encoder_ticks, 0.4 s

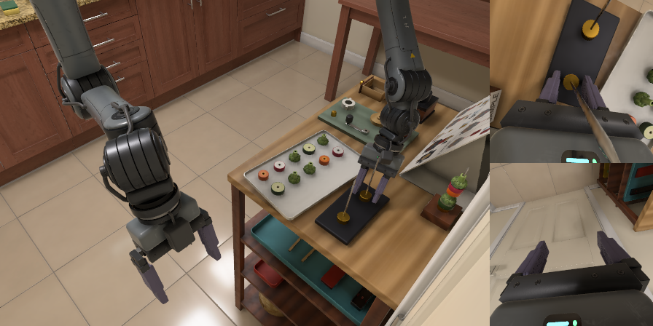R joints -4 -3 9 115 16 -91 -25, 456 -309 233, 34 0 -94, 0 100 0, 94. L joints 58 33 -110 60 -29 12 -138, 499 213 38, 8 -41 -91, -98 -20 1, 43. Torso joints 770. Base. Camera 725 -443 760, -51 49 -71, 69 72 0
2004,2009,2145,3357,2232,1008,1760,94,2710,2422,797,2732,1720,2190,482,43,770,0,0,2048

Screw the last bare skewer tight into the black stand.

2004,2010,2145,3357,2232,1008,1760,94,2584,2498,963,2904,1801,1834,877,43,770,0,0,2048
